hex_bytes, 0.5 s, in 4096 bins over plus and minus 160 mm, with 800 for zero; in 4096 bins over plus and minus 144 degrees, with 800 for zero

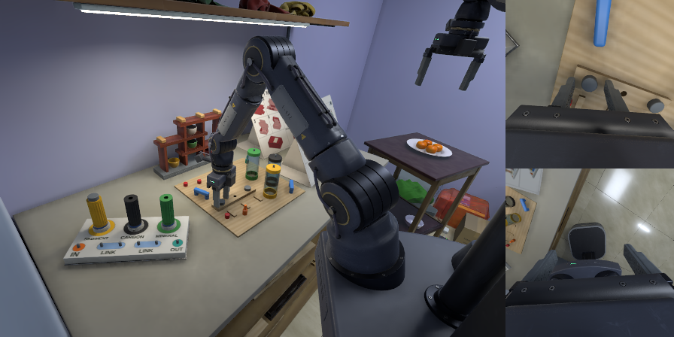R 541 117 750, 0 100 0, 99 0 -13, 110. L -64 566 738, 0 100 0, 46 0 89, 48. Base. Camera 603, 4 50 86, 100 -8 0

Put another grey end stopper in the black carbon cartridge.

800800800800800800000800800800800800800DC8800800800
